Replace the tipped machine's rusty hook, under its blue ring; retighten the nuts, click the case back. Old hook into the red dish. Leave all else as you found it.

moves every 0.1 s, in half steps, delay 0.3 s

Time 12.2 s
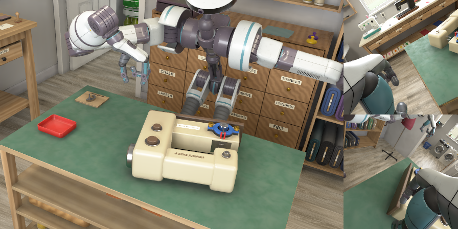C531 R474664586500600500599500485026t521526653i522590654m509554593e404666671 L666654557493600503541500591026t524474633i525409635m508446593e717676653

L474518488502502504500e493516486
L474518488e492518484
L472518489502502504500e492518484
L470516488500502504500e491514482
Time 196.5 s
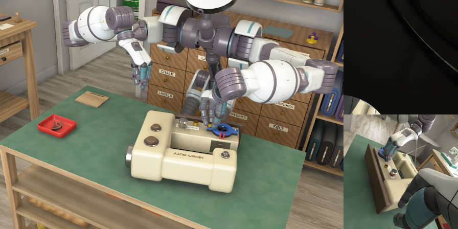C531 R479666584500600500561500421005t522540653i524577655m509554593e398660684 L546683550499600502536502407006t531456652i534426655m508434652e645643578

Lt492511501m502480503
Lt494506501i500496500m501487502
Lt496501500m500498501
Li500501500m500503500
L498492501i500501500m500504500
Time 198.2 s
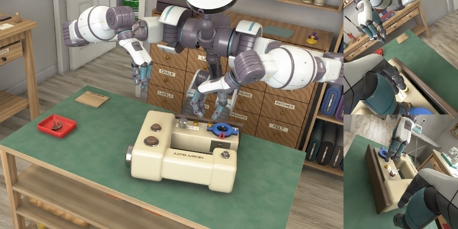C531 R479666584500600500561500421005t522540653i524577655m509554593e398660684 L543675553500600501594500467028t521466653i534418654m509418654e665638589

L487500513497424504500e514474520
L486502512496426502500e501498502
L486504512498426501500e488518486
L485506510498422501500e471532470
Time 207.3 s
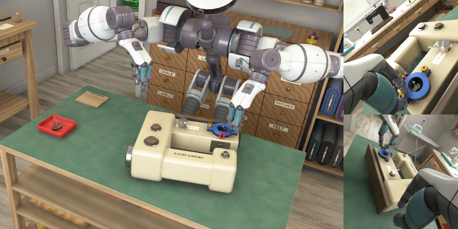C531 R479666584500600500561500421005t522540653i524577655m509554593e398660684 L570682547500600498559501580006t521458654i534431655m508432655e691644609

L500502500504584503500
L500504500504586503500
L500502500503590501500
L500502500502598499500e440494443
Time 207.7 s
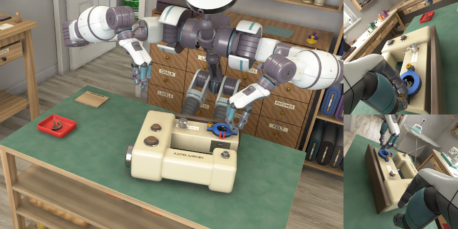C531 R479666584500600500561500421005t522540653i524577655m509554593e398660684 L570682547499600499594502534006t521458654i534431655m508432655e692648610

L500504500504604498500
L498502501504608498500e413488430
L498502501504612498500
L498502501504612498500e397478433
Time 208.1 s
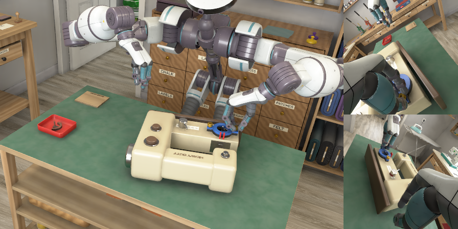C531 R479666584500600500561500421005t522540653i524577655m509554593e398660684 L570682547498600499596502471006t520458654i534431655m508432655e685648602

L498502501503612496500e399474441
L498502501500612496500
L498502501500602496500e417466464
L498502501500582496500e433428482
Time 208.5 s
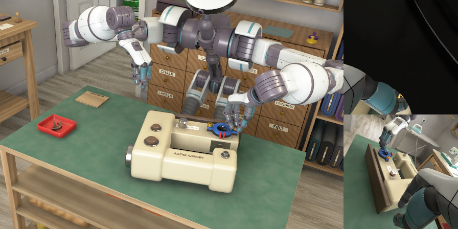C531 R479666584500600500561500421005t522540653i524577655m509554593e398660684 L570682547497600502550503413006t520458654i534432654m508433654e667646589

L498500501500566496500e445392501
L498500501500560496500e446388509
L500500500501556497500e450402512
L500500500499552498500e457420513
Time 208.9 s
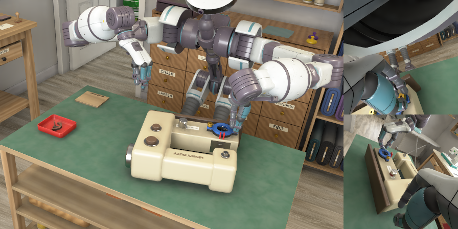C531 R479666584500600500561500421005t522540653i524577655m509554593e398660684 L570682547499600502488502401006t521459654i534432654m508433654e652638582

L500500500499540498500e468442512
L498500501499524498500
L500502500499510498500
hold
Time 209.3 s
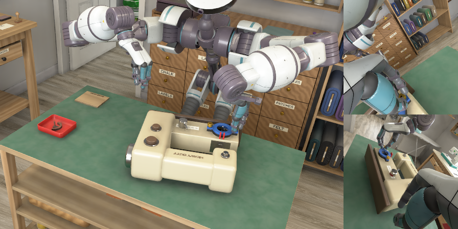C531 R479666584500600500561500421005t522540653i524577655m509554593e398660684 L570682547500600502452502412006t521459654i534432655m508433654e643619584

hold
Lt501484495m500507497
L500500500t500492498i499504499m500503499
Lt500501500i499500500m499500500
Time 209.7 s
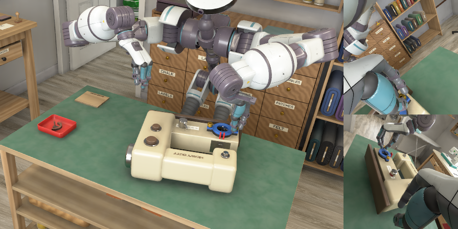C531 R479666584500600500561500421005t522540653i524577655m509554593e398660684 L570682547501600502446502416006t521459654i534432654m508433654e641616585

L500498500i500499500m500499500
hold
Lt500500499i500499500m500499500
L500500500500496500500t500501500i500499500m500498500
L500498500500478500500t500505499i500494499m500494499e510514497
L500498500500454500500t500507499i500489499m500487499e526528498
L502500499500424500500t501506500i500488500m501489500e544546498
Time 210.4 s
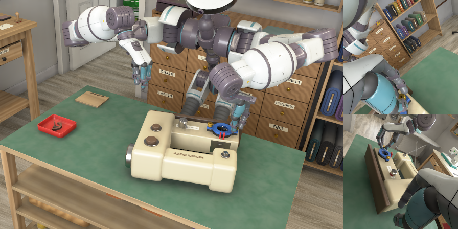C531 R479666584500600500561500421005t522540653i524577655m509554593e398660684 L570682547501600502446502416010t521461654i534430655m508431655e640616585

L504502498500402500500t501502500i500494500e567562504
L504502498501390502500t501499500e585570513
L504500498499388503500t500498500i500501500e598572525
L503498501499386503500e606574536
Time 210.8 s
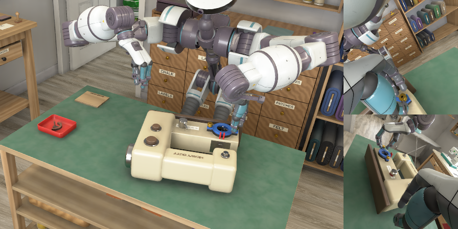C531 R479666584500600500561500421005t522540653i524577655m509554593e398660684 L569682547501600501472502404027t521467653i534420654m508420654e645620585

L503498501499386503500t500499500
L503500501500386504500e608560558
L503498501500388504500
L503500501500390504500
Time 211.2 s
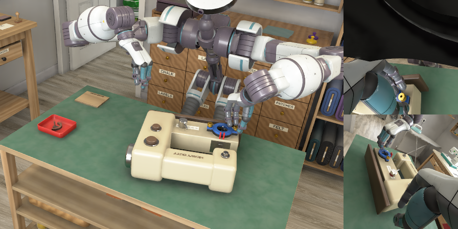C531 R479666584500600500561500421005t522540653i524577655m509554593e398660684 L569682547501600501546501411027t521466653i534419654m509418654e662634589

L503498501497394504500
L501498502497402504500e567512562
L499498503497412504500
L498498501497416504500
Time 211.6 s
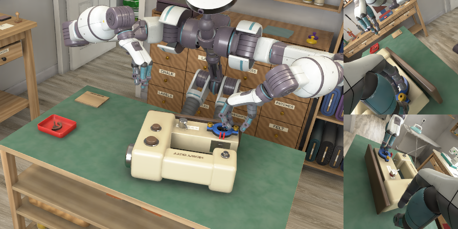C531 R479666584500600500561500421005t522540653i524577655m509554593e398660684 L570682547500600502595501468027t521466653i534419654m509418654e681642600

L500500500496418502500e527516527
L500500500496420502500e515526512
L501500502497418499500e504528498
L498500501497416499500e490520485
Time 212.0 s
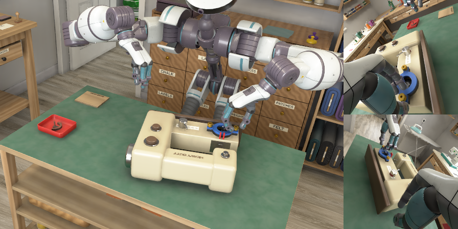C531 R479666584500600500561500421005t522540653i524577655m509554593e398660684 L570682547499600501595501531027t521466653i534419654m509418654e691644609

L497498499497414499500
L497498499497410499500
L498498501497402499500
L498500501498396496500
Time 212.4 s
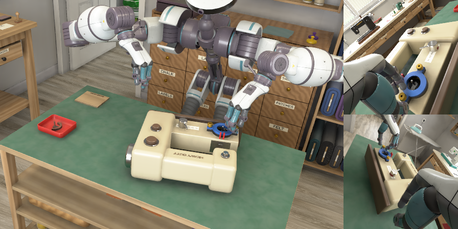C531 R479666584500600500561500421005t522540653i524577655m509554593e398660684 L570682547499600500564501577027t521466653i534419654m509418654e692649610

L497500499500392496500
L497500499500388496500
L497500499499388494500e390444432
L497500499499396494500e399410455
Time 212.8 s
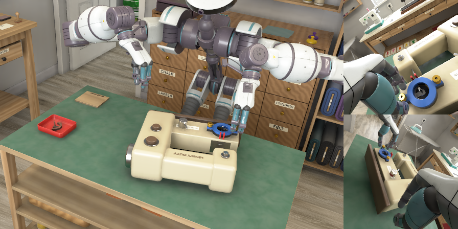C531 R479666584500600500561500421005t522540653i524577655m509554593e398660683 L570682547498600499503501600027t521466653i534419654m509418654e683645601

L497496499499412494500e410386478
L501496502500424496500e423390494
L502496499500426496500e426400499
L502498499501412497500e415406500
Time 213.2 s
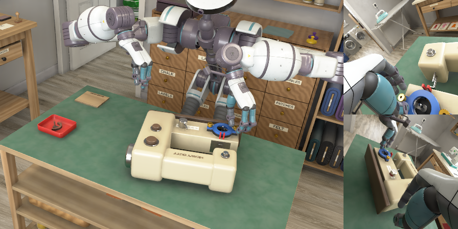C531 R479666584500600500561500421005t522540653i524577655m509554593e398660684 L570682546499600499434500575027t521466653i534419654m509418654e664635589

L501498497501404497500e415418500
L499498498501416497500e433442500
L502498499503442496500
L502500499501468497500e476490497
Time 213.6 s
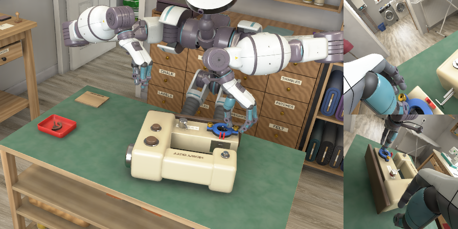C531 R479666584500600500561500421005t522540653i524577655m509554593e398660684 L570682547500600499405501530027t521466653i534419654m509418654e650615589

L502500499502486499500
L500500500
hold
hold
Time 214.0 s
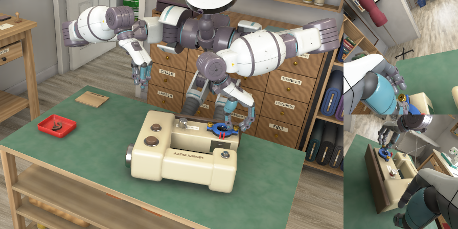C531 R479666584500600500561500421005t522540653i524577655m509554593e398660684 L570682546502600500401502486027t521466653i534419654m509418654e640608589

hold
L500502500m500501500
Lt500496500i500503500m500504500
L500502500t500495500i500504500m500505500
Li500504500m500505500
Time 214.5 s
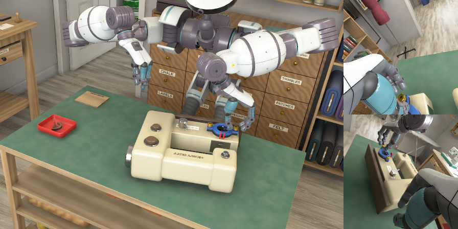C531 R479666584500600500561500421005t522540653i524577655m509554593e398660684 L570682546502600501401502484027t521466653i534419654m509418654e640608589

Lt500496500i500504500m500505500
Lt500496500i500504500m500505500
Lt500501500i500504500m500505500
Li500505500m500505500
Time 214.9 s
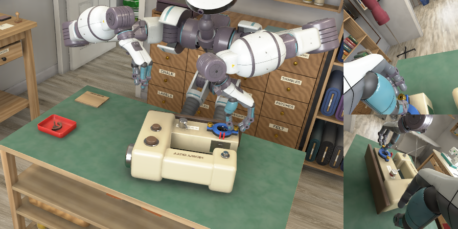C531 R479666584500600500561500421005t522540653i524577655m509554593e398660684 L570682546502600501401502484018t522461653i534422654m509423655e640608588

Li500505500m500501500
Li500505500
Li499505500
L500500500500502500500i499505500
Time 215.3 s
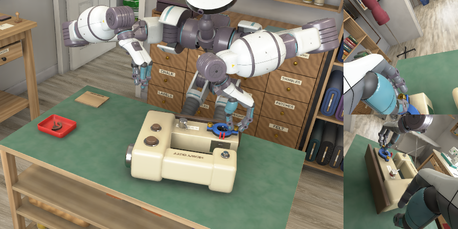C531 R479666584500600500561500421005t522540653i524577655m509554593e398660684 L570682546502600501401502484013t522461653i534427655m509428655e640608588

L500500500500520500500t500495499i499501499m500503499
L500502500500546500500t501490498i499503498m500505498e519494511
L498502501500576500500t501485496i499506497m499508497
L499500503498598501500t501485496i499507497m499507497e570530514
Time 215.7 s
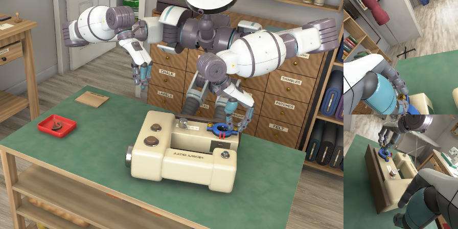C531 R479666584500600500561500421005t522540653i524577655m509554593e398660684 L570682546502600501401502485011t522462653i534432655m509428655e640608588

L501500502498610501500i498508498m499508497e597560514
L503500501499612503500i498508497e611588516
L503500501501612502500e616604522
L503500501499612503500e619618532
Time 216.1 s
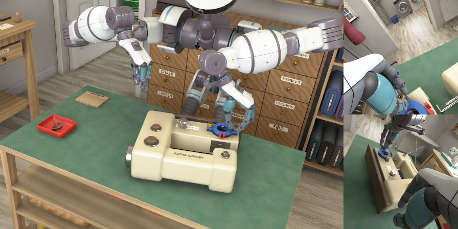C531 R479666584500600500561500421005t522540653i524577655m509554593e398660684 L569682546502600500405502531007t522458653i534432654m509430654e647609591

L503500501499612503500
L505500502499612503500
L504500500500608504500
L504500500500604504500
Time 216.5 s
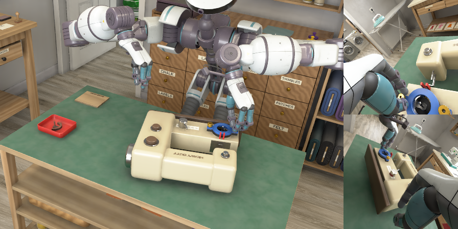C531 R479666584500600500561500421005t522540653i524577655m509554593e398660684 L569682546502600499454502589007t522459653i534433654m508431654e668628594

L506500499500598504500
L504500498502592504500e548534543
L504500498502588504500
L504500498502584504500
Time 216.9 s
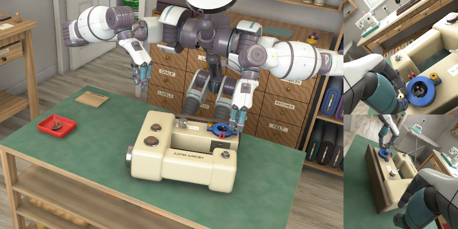C531 R479666584500600500561500421005t522540653i524577655m509554593e398660684 L569682547501600498526502596007t522459653i534432654m508431654e687642605

L505500497503582505500
L504500496504584503500t499487496e493504490
L503500496504586503500
L503500496503586501500
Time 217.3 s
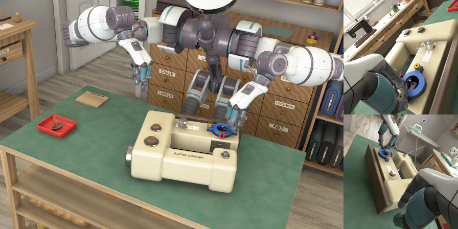C531 R479666584500600500561500421005t522540653i524577655m509554593e398660684 L569682547500600498577501563007t523458653i534432654m508431654e693647611

L503502496503590501500e455494455
L501500497503598501500
L501500497504604500500
L501500497504610498500e409492427
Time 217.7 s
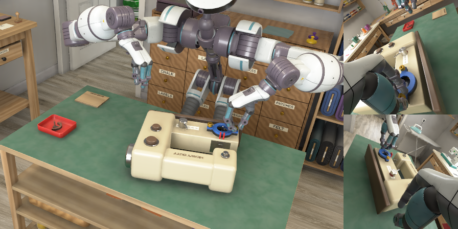C531 R479666584500600500561500421005t522540653i524577655m509554593e398660684 L570682547498600499599502510006t522458653i534432654m508431654e690648607

L499500498502612499500e400486427
L499500498501612497500e397478433
L499500498503612496500e396474440
L499500498502612495500
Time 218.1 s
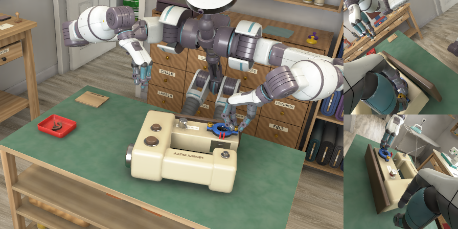C531 R479666584500600500561500421005t522540653i524577655m509554593e398660684 L570682547497600500582502443006t522458653i534432654m508430655e676647595

L497500499500598496500e417466464
L497500499501578497500e437426487
L498498501501564497500e448394504
L498498501500558496500e446390509
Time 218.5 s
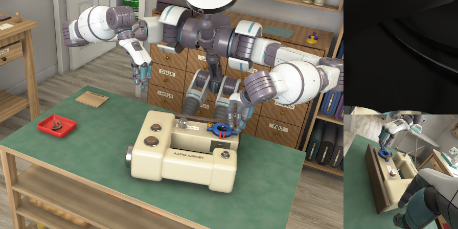C531 R479666584500600500561500421005t522540653i524577655m509554593e398660684 L570682547498600502519502402006t522458653i534432654m508430655e658643584

L500498500498558496500e451402514
L500498500499556498500e455418514
L500498500499540498500e470446511
hold
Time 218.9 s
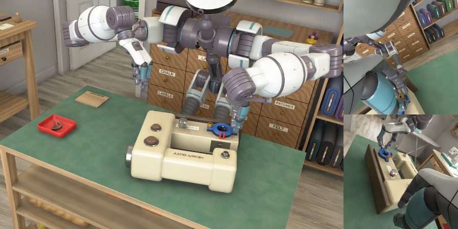C531 R479666584500600500561500421005t522540653i524577655m509554593e398660684 L570683547499600502471502404006t522458653i534432654m508431654e647627583

hold
Lt499490497i498506498m500505497
Lt499491498m500505498
Li498505498
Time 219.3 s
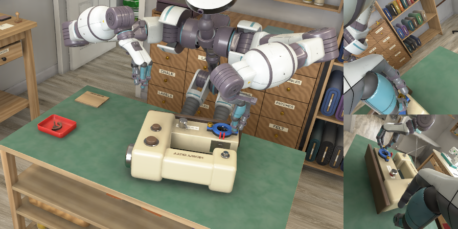C531 R479666584500600500561500421005t522540653i524577655m509554593e398660684 L570683547501600502446502416006t522458653i534432654m508431654e641615585

Lt499491497m500505498
L500498500
hold
hold
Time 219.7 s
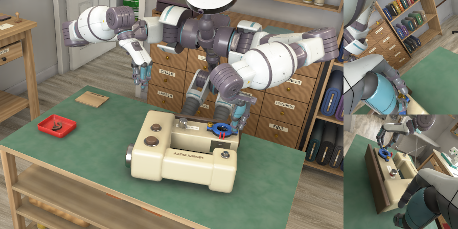C531 R479666584500600500561500421005t522540653i524577655m509554593e398660684 L570682547501600502446502416007t521459653i534432654m509430655e641615585

L498496501t500492498i499504499m500504498
Lt500497499i500502499m500502499
Lt500501500i500500499m500499500
L500496500i500499500
L500496500t500501500m500499500
L500496500500496500500t500501500i500499500
L500498500500478500500t500502500i500498500m500498500e512518496
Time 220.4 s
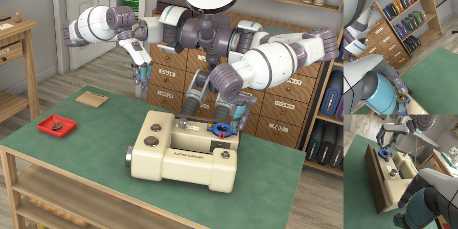C531 R479666584500600500561500421005t522540653i524577655m509554593e398660684 L570682547501600502446502416009t521460653i534431654m509429655e641615585

L500498500500456500500t500506500i500492499m500492499e525532496
L502502499500426500500t500506500i500488499m500490499e547548499
L502502499501402502500t501504500i500491500m500493500e568558506
L502502499501388502500t501501500e586566515
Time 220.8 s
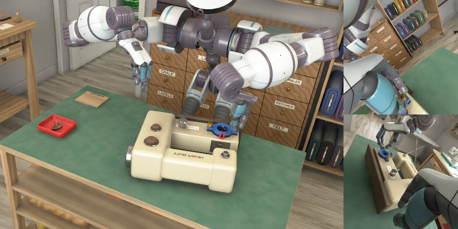C531 R479666584500600500561500421005t522540653i524577655m509554593e398660684 L570681547501600501451502413012t521461653i534429654m509428655e641616585

L504500500501386502500t501499500e598574525
L504500500501388502500e605578535
L503500501499388503500e609570548
L503500501500386504500e608562558
